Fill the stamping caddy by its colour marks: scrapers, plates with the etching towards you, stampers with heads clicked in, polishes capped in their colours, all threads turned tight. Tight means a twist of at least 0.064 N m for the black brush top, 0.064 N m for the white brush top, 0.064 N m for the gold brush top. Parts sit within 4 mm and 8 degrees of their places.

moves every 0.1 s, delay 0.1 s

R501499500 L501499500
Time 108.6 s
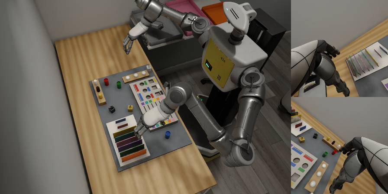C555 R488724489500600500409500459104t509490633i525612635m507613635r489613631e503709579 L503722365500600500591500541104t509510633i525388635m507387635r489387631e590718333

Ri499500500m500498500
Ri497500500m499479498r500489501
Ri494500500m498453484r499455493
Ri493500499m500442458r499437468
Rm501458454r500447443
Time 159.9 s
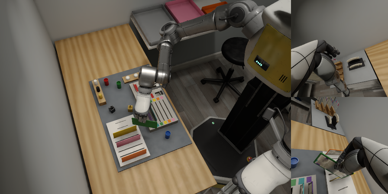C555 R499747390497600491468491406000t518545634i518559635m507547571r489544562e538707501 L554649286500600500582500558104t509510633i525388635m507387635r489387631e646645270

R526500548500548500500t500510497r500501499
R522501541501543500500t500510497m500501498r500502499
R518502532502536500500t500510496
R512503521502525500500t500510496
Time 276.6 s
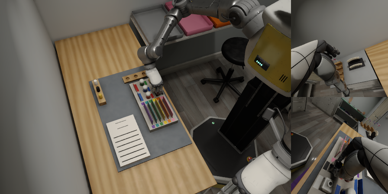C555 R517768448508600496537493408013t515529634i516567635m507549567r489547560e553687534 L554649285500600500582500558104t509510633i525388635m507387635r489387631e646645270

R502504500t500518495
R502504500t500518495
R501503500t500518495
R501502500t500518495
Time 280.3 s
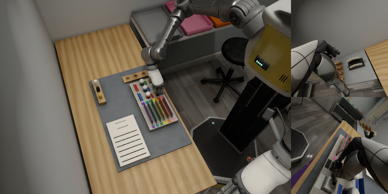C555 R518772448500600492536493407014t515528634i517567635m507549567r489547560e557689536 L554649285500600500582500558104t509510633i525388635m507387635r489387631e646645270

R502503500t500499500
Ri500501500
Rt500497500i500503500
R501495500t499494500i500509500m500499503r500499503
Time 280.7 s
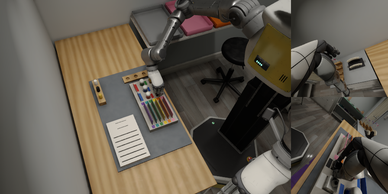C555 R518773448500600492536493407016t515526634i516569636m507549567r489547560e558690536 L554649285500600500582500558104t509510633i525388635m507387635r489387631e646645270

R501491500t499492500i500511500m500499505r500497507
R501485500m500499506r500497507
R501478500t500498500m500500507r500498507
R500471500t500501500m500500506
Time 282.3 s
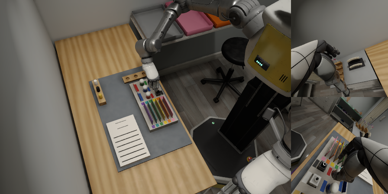C555 R511757448500600492536493407028t514520634i517582636m507547580r489544571e552681537 L554649285500600500582500558104t509510633i525388635m507387635r489387631e646645270

Rt496478500i505524500m498528546
Rt496475498i506523498m499554547
Rt497481497i507515498m500558529
Ri504507499m502537508
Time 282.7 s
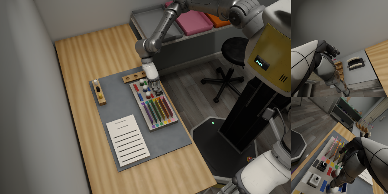C555 R511757448500600492536493407084t510496634i522608636m505585632r489544571e552681537 L554649285500600500582500558104t509510633i525388635m507387635r489387631e646645270

Rm502517500
Rt500499500
hold
R500499500t501506501i500498500m500497500
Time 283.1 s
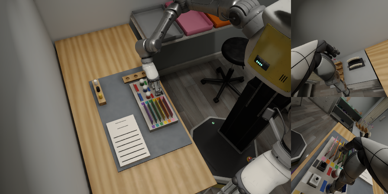C555 R511757448500600492536493407104t509490633i525612635m507612635r489544571e552681537 L554649285500600500582500558104t509510633i525388635m507387635r489387631e646645270

R494499500500503500500t501509501i500495500m500493500
R484499498500507500500t502511500i500492500m500490500
R467499497500514500500t502510500i501491500m500489500
R452499496501520500500t502510500i501490500m500489500
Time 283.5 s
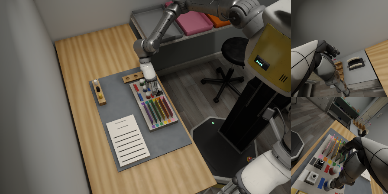C555 R505757447500600492529493405087t510501634i525605635m507603635r489544571e552682536 L554649286500600500582500558104t509510633i525388635m507387635r489387631e646645270

R442499495501524500500t502510500i500490500m500489500
R437499494501526500500t502511500i500490500m500489500
R435498494501527500500t502511500i500490500m500489500
R435498494501527501500t502511500i500489500m500489500
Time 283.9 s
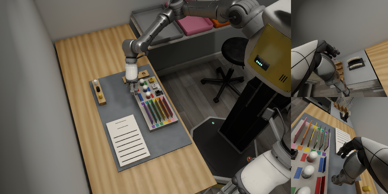C555 R480758446499600494494494400061t512513634i526592635m507589635r489544571e546686529 L554649285500600500582500558104t509510633i525388635m507387635r489387631e646645270

R434498494501527501500t502510500i500489500m500489500
R435498495501527501500t501508500i500489500m500490500
R437498495501526501500t501506500i500495500m500496500
R441498495501524500500t500501500i500495500m500497500
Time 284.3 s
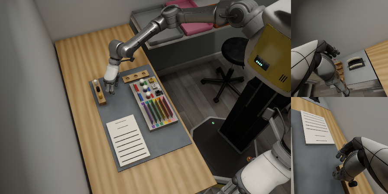C555 R451757444499600496456496410036t514525634i526578635m507576635r489544571e536691516 L554649286500600500582500558104t509510633i525388635m507387635r489387631e646645270

R454498495501519501500t500502500i500496500
R469500497501514501500t500501500i500498500
R485507499501508502500t500507499i499496499m500496499r500500498
R496513500t500501500i500499500m500499500r500500501
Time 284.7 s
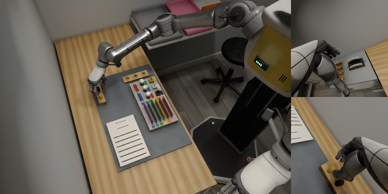C555 R433758442499600497435497424031t515527634i526574635m507574635r489544571e528693501 L554649285500600500582500558104t509510633i525388635m507387635r489387631e646645270

R501515501t500502500i500498500m500499500r500500501
R501512501t500498501i500501501m500501501r500500501
R501507499500500500500i500501500
Rm500501500
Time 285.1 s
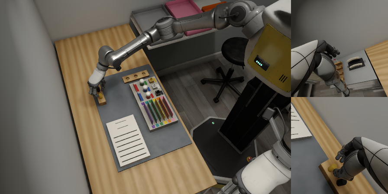C555 R433764443498600497435496424028t515529634i525573636m507573635r489543571e528696498 L554649286500600500582500558104t509510633i525388635m507387635r489387631e646645270

Rt500499500
hold
hold
R502498500
hold
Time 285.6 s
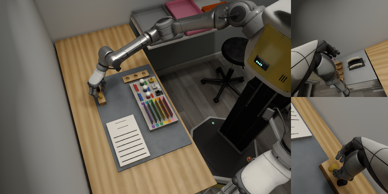C555 R433765443498600497435497424030t515527634i525574635m507574635r489543571e528696497 L554649286500600500582500558104t509510633i525388635m507387635r489387631e646645270

hold
R501503499500500501500t501503500i500497500m500497500
R501508499t501505500i500496500m500496500
R502510499i500496500m500496500
R502510499t501504500i500496500m500495500
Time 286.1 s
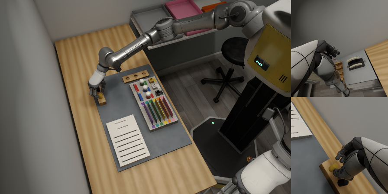C555 R433767442497600497435496424025t515530634i525571635m507572635r489543571e528697497 L554649285500600500582500558104t509510633i525388635m507387635r489387631e646645270

R501507499t501503500i500496500m500495500
R501503500t501503500i500496500m500495500
R502500500t501504500i500495500m500495500
Rt500499500i500495500m500495500
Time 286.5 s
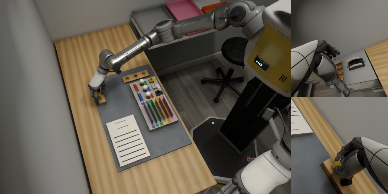C555 R433770442497600497435496424016t516534634i525567635m507566635r489543571e528698495 L554649285500600500582500558104t509510633i525388635m507387635r489387631e646645270

Rt500502499i500499499m500499499
Rt501510497i499497498m500497498r500500498
R501495500t502518495i499496498m499496497r500500497
R501488500t502518495i499493498m499494497r500500497
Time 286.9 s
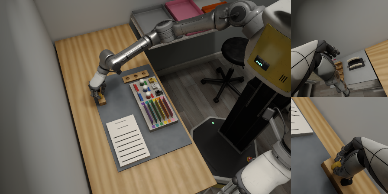C555 R433770442497600497435496424014t516534634i526565635m507564635r489544571e528699495 L554649285500600500582500558104t509510633i525388635m507387635r489387631e646645270

R502478500t501516495m499493497r500500497
R503469501500499500500t501514495i498491497r500500497
R509464503500494500500t501514495r500500497
R516465507500487500500t501514495r500500497
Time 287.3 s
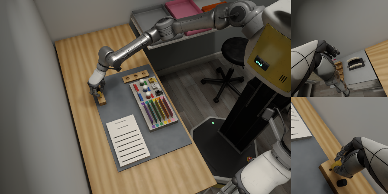C555 R433762442497600497435496424011t516537634i526565635m506564635r489544567e528696499 L554649285500600500582500558104t509510633i525388635m507387635r489387631e646645270

R527473511500476500500t501514495r500501497
R536481515500467500500t501514495r500501497
R542490518500462499500t500514495r500501497
R545495518500459498500t500514495r500501498
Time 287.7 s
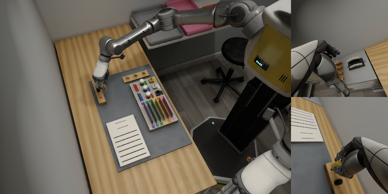C555 R443751446497600497462496408011t516537633i525565635m506563635r489544563e530688509 L554649286500600500582500558104t509510633i525388635m507387635r489387631e646645270

R546498518500457498500t500514495
R546499518500457499500t500514495r500502499
R546499518500457498500t500514495
R546499519500457498500t500514495
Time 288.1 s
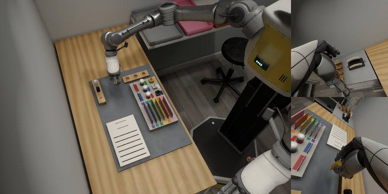C555 R462750454499600497521497402011t516537633i525565635m506563635r489546561e532685514 L554649285500600500582500558104t509510633i525388635m507387635r489387631e646645270

R546499519500457498500t500514496e499493503
R547499518500458498500t500514496
R547499518501458499500t500514496
R547499518501457499500t499514495
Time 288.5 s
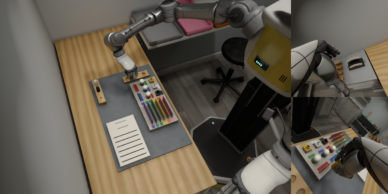C555 R481750461501600497574497433011t516537634i525565635m506563635r489547560e533682518 L554649286500600500582500558104t509510633i525388635m507387635r489387631e646645270

R546499518501457498500t499514495
R544500518501459498500t499514495e500483508
R538500515500466499500t499514495e499481508
R530499512500473499500t499514495e499483506
